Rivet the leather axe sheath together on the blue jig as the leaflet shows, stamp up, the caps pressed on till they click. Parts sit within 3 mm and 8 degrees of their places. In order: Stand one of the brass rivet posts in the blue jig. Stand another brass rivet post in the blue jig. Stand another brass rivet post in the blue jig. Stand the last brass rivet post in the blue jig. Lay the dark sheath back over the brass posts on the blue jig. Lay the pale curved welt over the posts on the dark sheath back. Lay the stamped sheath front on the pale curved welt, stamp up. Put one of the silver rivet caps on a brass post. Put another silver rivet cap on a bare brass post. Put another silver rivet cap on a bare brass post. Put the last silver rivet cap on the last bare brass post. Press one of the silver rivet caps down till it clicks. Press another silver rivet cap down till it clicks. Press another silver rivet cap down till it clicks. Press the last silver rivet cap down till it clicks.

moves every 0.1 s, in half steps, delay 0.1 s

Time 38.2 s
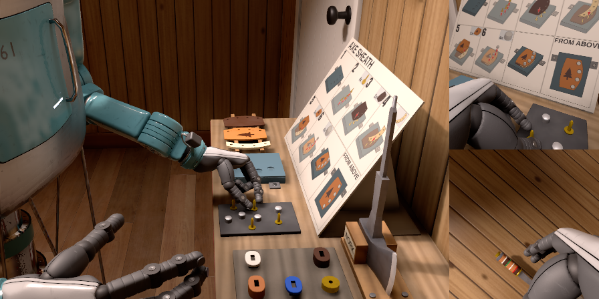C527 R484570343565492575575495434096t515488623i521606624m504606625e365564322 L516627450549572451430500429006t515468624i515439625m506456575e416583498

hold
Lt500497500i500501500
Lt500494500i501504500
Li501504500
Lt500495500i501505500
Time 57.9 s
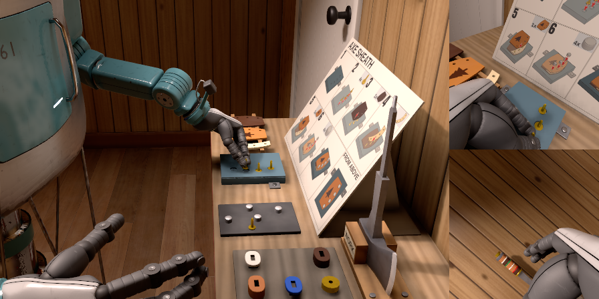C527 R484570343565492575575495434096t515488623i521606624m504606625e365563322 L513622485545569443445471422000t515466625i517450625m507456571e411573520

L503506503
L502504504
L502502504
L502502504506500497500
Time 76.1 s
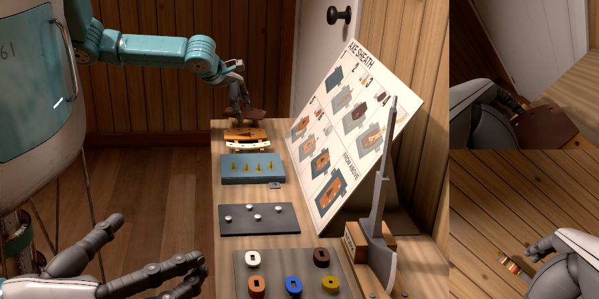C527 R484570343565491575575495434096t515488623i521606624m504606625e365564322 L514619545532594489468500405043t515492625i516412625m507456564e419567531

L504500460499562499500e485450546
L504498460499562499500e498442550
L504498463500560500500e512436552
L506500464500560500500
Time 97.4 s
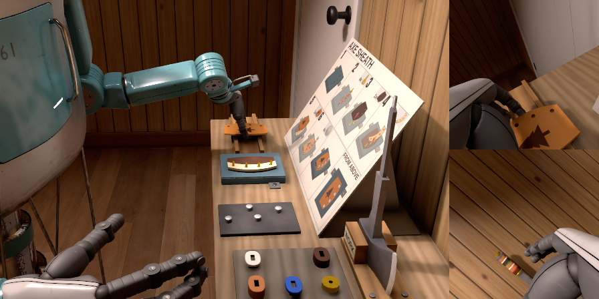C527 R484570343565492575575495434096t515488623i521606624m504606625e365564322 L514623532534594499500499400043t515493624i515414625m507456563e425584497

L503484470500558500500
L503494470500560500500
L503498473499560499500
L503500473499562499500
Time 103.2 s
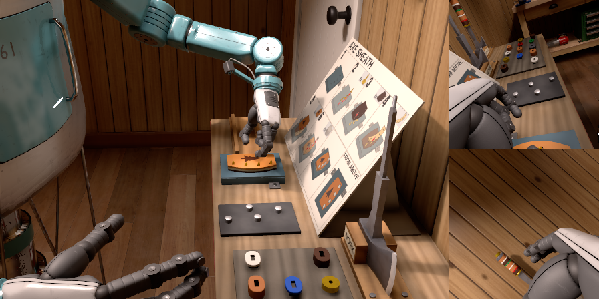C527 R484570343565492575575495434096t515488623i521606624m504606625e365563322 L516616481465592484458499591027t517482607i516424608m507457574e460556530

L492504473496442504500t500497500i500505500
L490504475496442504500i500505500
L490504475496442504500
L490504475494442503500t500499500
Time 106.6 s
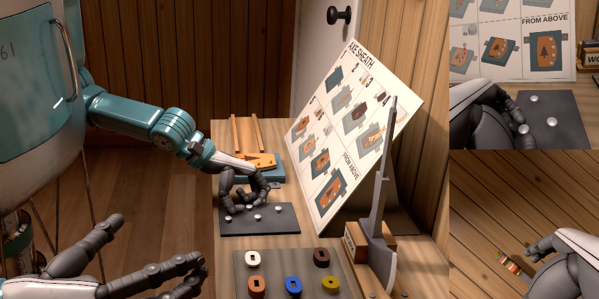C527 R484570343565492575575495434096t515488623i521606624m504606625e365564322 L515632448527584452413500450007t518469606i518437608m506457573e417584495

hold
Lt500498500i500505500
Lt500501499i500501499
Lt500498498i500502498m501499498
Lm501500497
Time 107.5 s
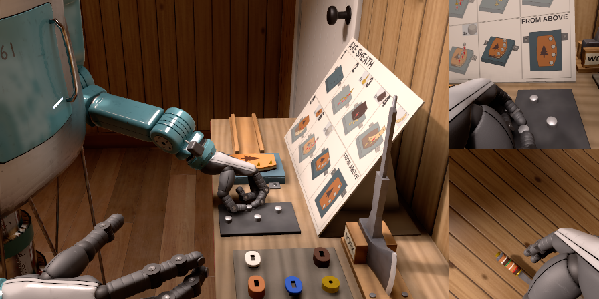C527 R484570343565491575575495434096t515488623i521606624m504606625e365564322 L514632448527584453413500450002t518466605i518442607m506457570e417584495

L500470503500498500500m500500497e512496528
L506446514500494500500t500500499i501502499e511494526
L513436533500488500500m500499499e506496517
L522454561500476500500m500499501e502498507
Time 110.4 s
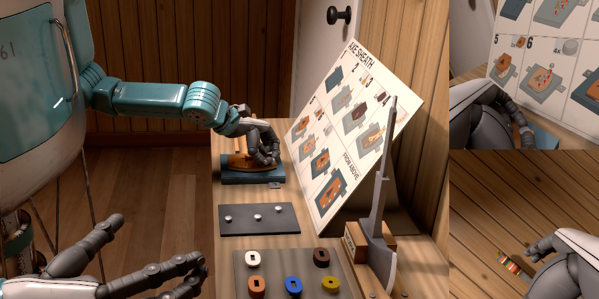C527 R484570343565492575575495434096t515488623i521606624m504606625e365564322 L529625486547584472450499413002t518466606i518442608m506456568e424583499

hold
hold
L499500501t500499500
Li500501500
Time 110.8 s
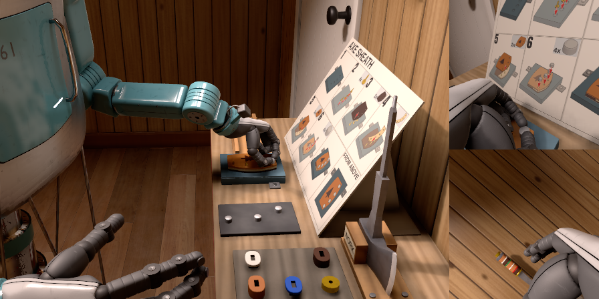C527 R484570343565492575575495434096t515488623i521606624m504606625e365564322 L529625485547584472450500413002t518466606i518442608m506456568e424583499

L500498500t500501500i500499500
L500496500t500501500i500498500
L501488499t500502500i500498500
L498480496t500503500i500497500
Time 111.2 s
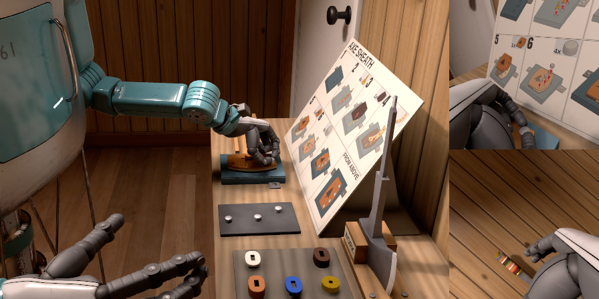C527 R484570343565492575575495434096t515488623i521606624m504606625e365564322 L529624485547584472450499413005t518468607i518441608m506456568e423583499

L495468476t500506500i499493500m500500502e503500497
L488464451500498500500t500504500m500500504e508502497
L483474427500494500500i499496499m500500504e514504488
L478492412500492500500m500500504e522504485
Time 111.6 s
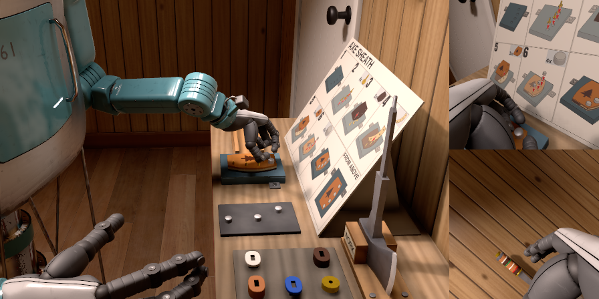C527 R484570343565491575575495434096t515488623i521606624m504606625e365564322 L526617476547584473452499412013t518473606i517434608m506456572e425584497

L475504403500494500500e531502485
L475512406501494501500t499500500e538500486
L480528419500494500500e539500484
L483540436500494500500e533500484
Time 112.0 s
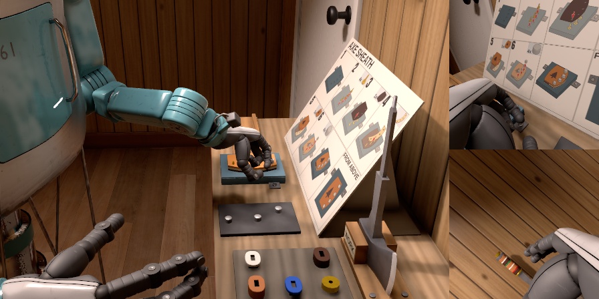C527 R484570343565492575575495434096t515488623i521606624m504606625e365564322 L522620457549584476456500410013t517473606i517434607m506456574e432584494

L488538457e521500486
L493526475e515500492
L497514489e508500500
Le504500501
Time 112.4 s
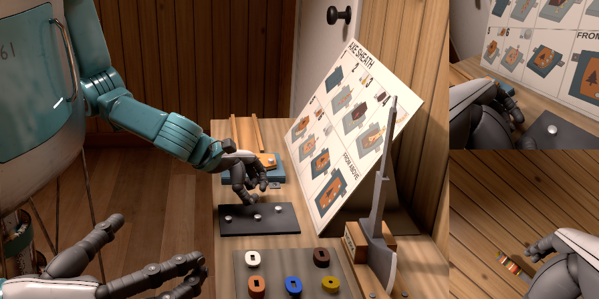C527 R484570343565491575575495434096t515488623i521606624m504606625e365564322 L520626451549584477458500409013t517473606i517434607m506456574e435584492

hold
L500500500
L501500499
L510502495
L522506491
L536514484e543494488
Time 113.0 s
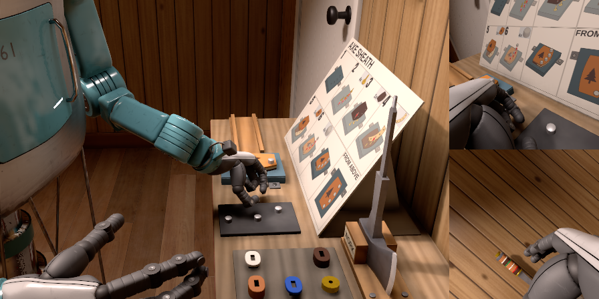C527 R484570343565492575575495434096t515488623i521606624m504606625e365564322 L521627450549584477458500409013t517473606i517434607m506456574e437584490

L542520481e552490488
L533524487e538492486
L518524492
L506516497
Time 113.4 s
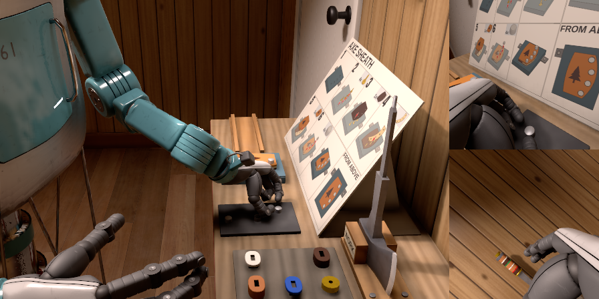C527 R484570343565492575575496434096t515488623i521606624m504606625e365564322 L528631447549584477458500409013t517473606i517434607m506456574e445583488

hold
hold
Lt500498500i500502500
L500502500t500495500i500505500
hold
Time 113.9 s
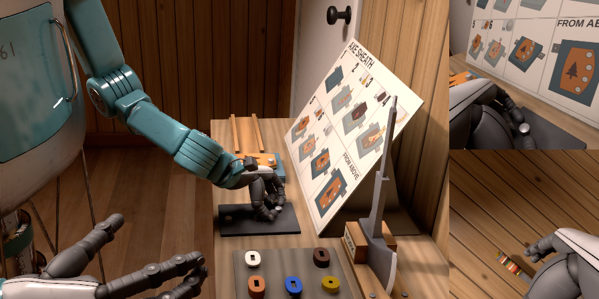C527 R484570343565491575575495434096t515488623i521606624m504606625e365564322 L529632447549584477458500409010t517471606i518435607m506456574e445583487

Li500505500
Li500505500
Lt500499500
Lt500498500i501505500
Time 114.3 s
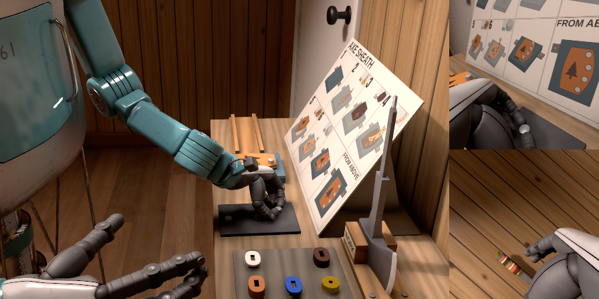C527 R484570343565491575575495434096t515488623i521606624m504606625e365564322 L529632447549584477458500409004t518468606i518441608m506456574e445583487

Lt500501500i500501500
Lt500499499i500502499m500500498
Lm500500497
Lt500496499i500503499m500500497
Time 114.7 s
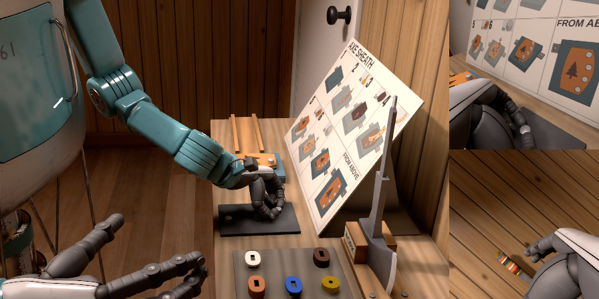C527 R484570343565492575575495434096t515488623i521606624m504606625e365564322 L529632447549584477458500409004t518468606i518442607m506456573e445583487

L500502500t500498500i500502500m500500497
L500500500i500503499m500500497
L500488500t500498499m500500497
L500474503t500497498i501504498m500500497
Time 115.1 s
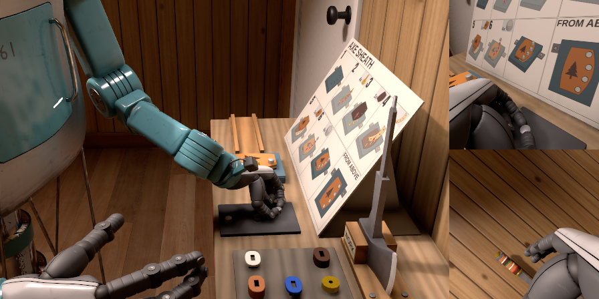C527 R484570343565492575575495434096t515488623i521606624m504606625e365564322 L529632447549584477458500409003t518467606i518442608m507456569e445583487

L499450513t500498499i500503499m500500497
L496436528m500500499
L490452561499504499500m500500501e486494566
L484478588500506500500e475486592
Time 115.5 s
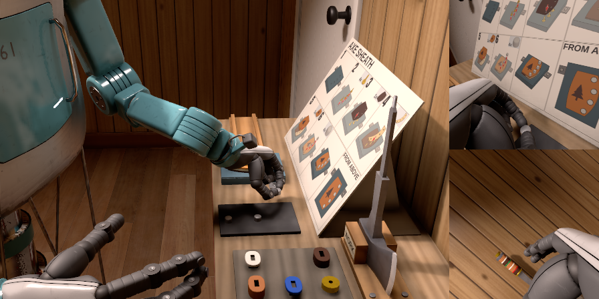C527 R484570343565491575575495434096t515488623i521606624m504606625e365564322 L528621451549584476457500410002t518466606i518442608m507456566e444582491

L482494603500508500500e467478600
L482500603500508500500e464472598
L481502597500506500500e467468592
L484504586500504500500e472466578
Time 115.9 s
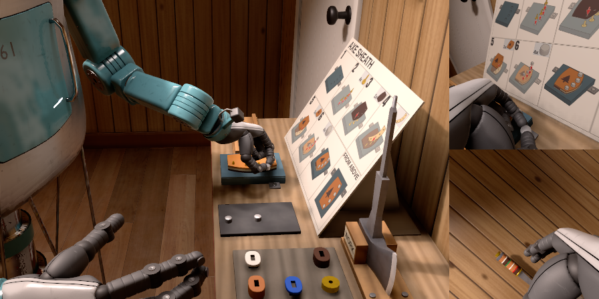C527 R484570343565491575575495434096t515488623i521606624m504606625e365564322 L524620475548584474452500412002t518466606i518442608m507456567e436576516

L488510560500504500500
L494514533
L498510514
hold
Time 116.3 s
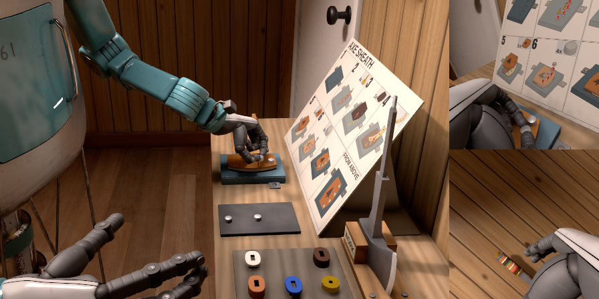C527 R484570343565492575575495434096t515488623i521606624m504606625e365564322 L522622483547584473450499413002t518466606i518442608m507456567e433573523

hold
hold
L499504499
L497510500
L496512502
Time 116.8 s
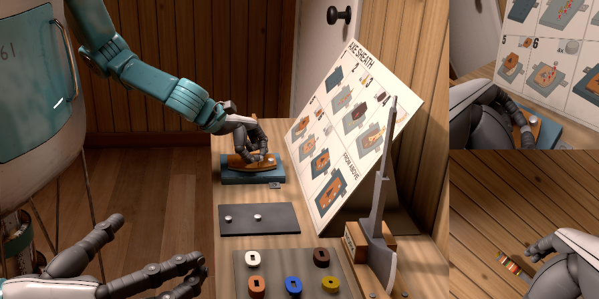C527 R484570343565492575575495434096t515488623i521606624m504606625e365564322 L522623483547584473450500413002t518466606i518442608m507456567e433573523

L497510500
L500510500
L500508500
L500504500
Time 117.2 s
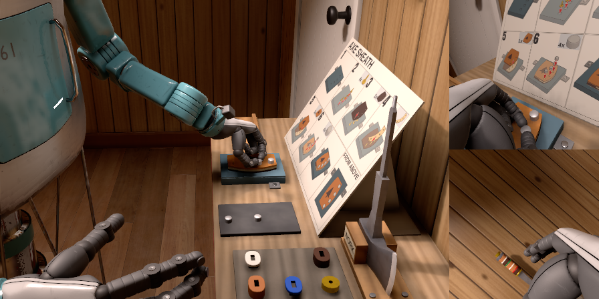C527 R484570343565492575575495434096t515488623i521606624m504606625e365564322 L521625484547584473450500413002t518466606i518442608m507456567e433573523

hold
hold
L500500500t500499500i500501499
Lt499500500i500501500
L500498500t500501500i500499500
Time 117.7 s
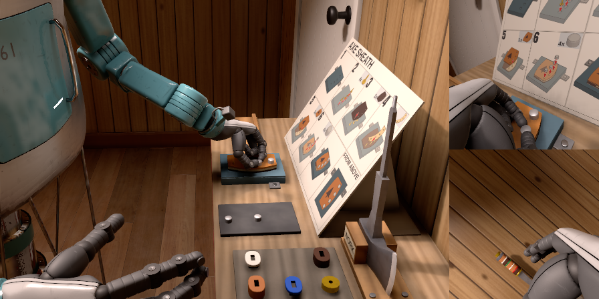C527 R484570343565492575575495434096t515488623i521606624m504606625e365564322 L521625484547584473450500413002t518466606i518442608m507456567e432573523

L500496500t500502500i500498500
L500488500t500503500i500497499
L500478497500502500500t500504501i499497500
L495466476500508500500t500505501i499493500m500500503
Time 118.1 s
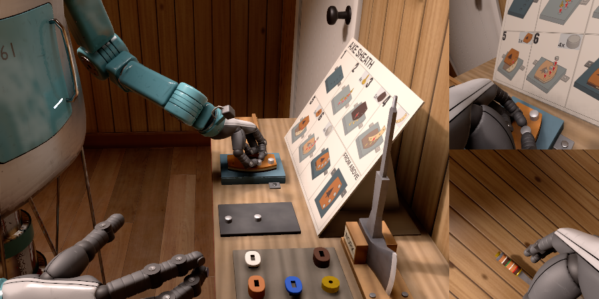C527 R484570343565492575575495434096t515488623i521606624m504606625e365564322 L521624484547584473450500413005t518468606i518440608m507456568e432573523

L490462452500516500500t500503500m500500504
L486474427500526500500m500500505e511500497
L481492412500536500500e514500494
L478504406500544500500m500500503e512502492
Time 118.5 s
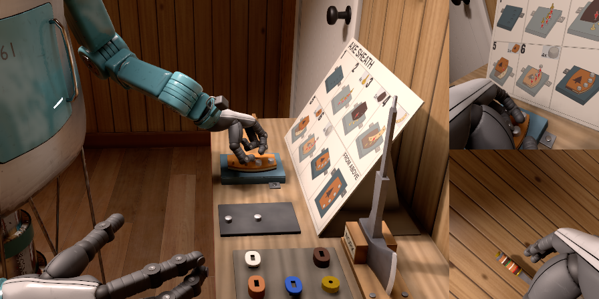C527 R484570343565492575575495434096t515488623i521606624m504606625e365564322 L519617474544584468441500419013t518473607i517433608m507456571e434573523

L479510407499546499500e514504491
L482526419499540499500e514506488
L486540435500532500500
L490540455499520501500
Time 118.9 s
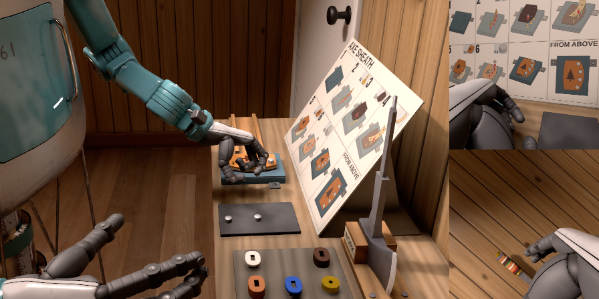C527 R484570343565491575575495434096t515488623i521606624m504606625e365564322 L514621453531584455418500443013t518473607i517433608m507456574e437574519

L495528473499512501500
L497514489
hold
hold
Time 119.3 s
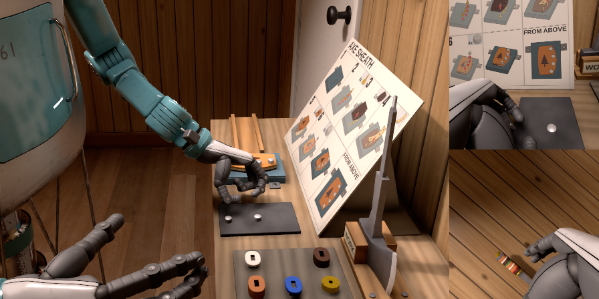C527 R484570343565492575575495434096t515488623i521606624m504606625e365564322 L513626448527584453413500450013t518473607i517433608m507456574e437575518

hold
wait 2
L507502490
L515506478
L521512465
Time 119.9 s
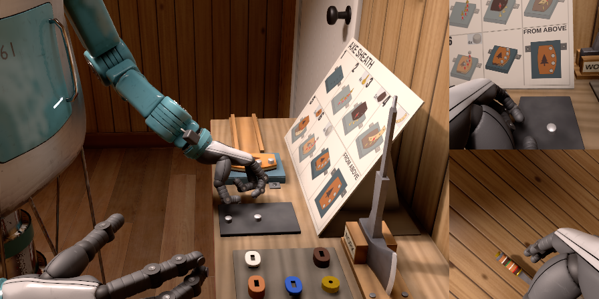C527 R484570343565492575575495434096t515488623i521606624m504606625e365564322 L513626447527584453413500450013t518473607i517433608m507456574e437576517

L525520461
L519524468
L509524481
L504516493
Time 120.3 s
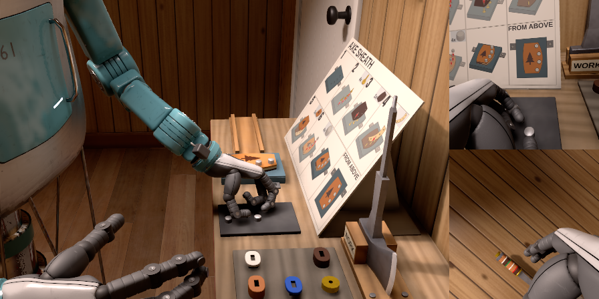C527 R484570343565492575575496434096t515488623i521606624m504606625e365564322 L518630440527584453414500450013t518473607i517433608m507456574e440579509

hold
hold
hold
Lt500495500i501505500
hold
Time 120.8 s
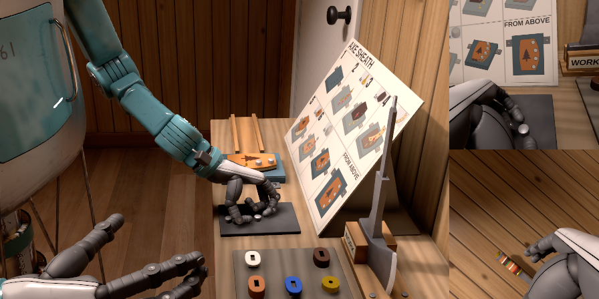C527 R484570343565492575575495434096t515488623i521606624m504606625e365564322 L518632439527584453414500450013t518473606i517433608m507456574e441579507

hold
Li500505500
Li500505500
Lt499498500i500505500
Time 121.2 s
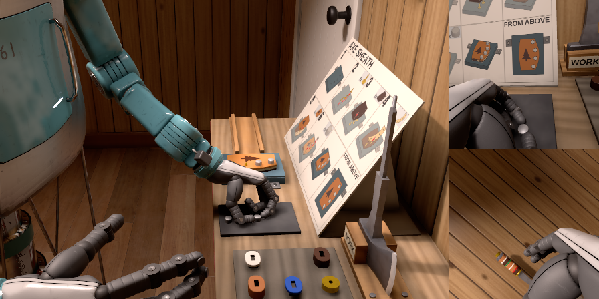C527 R484570343565491575575495434096t515488623i521606624m504606625e365564322 L518632439527584453413500450005t518468606i518441608m507456574e441579507

Li500502500
Lt500499499i500501499m500500499
Lt500498498i500502498m500500497
hold
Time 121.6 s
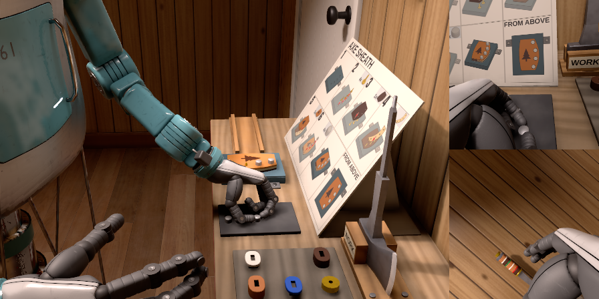C527 R484570343565492575575495434096t515488623i521606624m504606625e365564322 L518632439527584453414500450003t518467606i518442607m507456573e441579507

Lt500498499i500503499m500500497
Lt500499500i500502500m500500497
L499494501m500500497
L499484501
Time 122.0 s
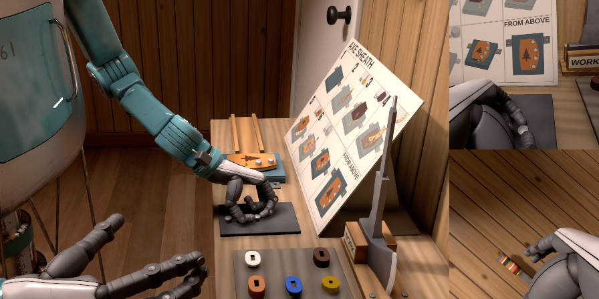C527 R484570343565492575575495434096t515488623i521606624m504606625e365564322 L518632439527584453414500450003t518466606i518442608m507456570e441579507

L500464506499498499500e506492514
L499442513500496500500e508490524
L497442535500490500500e497488530
L494464565500480500500i501503499e482488538
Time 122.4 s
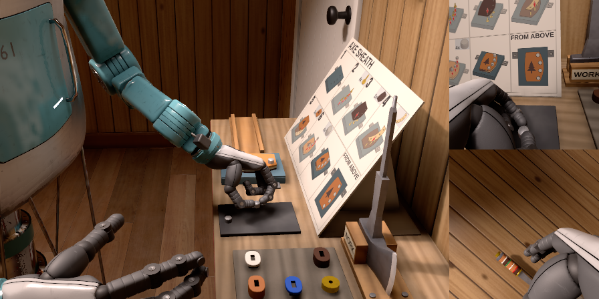C527 R484570343565491575575495434096t515488623i521606624m504606625e365564322 L518623441528584453415500448002t518466606i518442608m507456568e441578510

L492484588500470500500e470486538
L491494595500464500500t500498500e465488533
L490498597500462500500t500498499i500504498m500500499e464490527
L490502597500462500500t500497499m500500498e467490524
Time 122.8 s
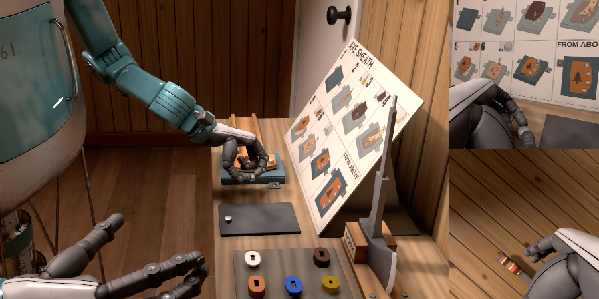C527 R484570343565492575575495434096t515488623i521606624m504606625e365563322 L516620460538584460428499430002t518466606i519443608m507456568e436575518

L493502594501464499500t500497499i500503499m500500498e473488524
L494504584503470500500i500502500m500500498
L494508565501480501500t499497501i500502502m499500508
L497506533500490500500t499497501i500503501
